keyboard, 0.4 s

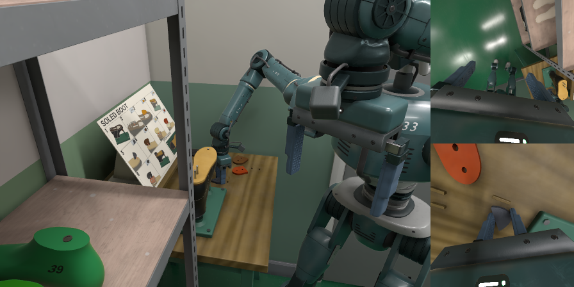R 15 716 1091, 0 100 0, 37 0 -93, 34. L 147 233 343, 0 100 0, -66 0 75, 110. Base. Camera 730, 0 45 89, 100 1 0

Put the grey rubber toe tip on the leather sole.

R> a1 r13 q1 x6
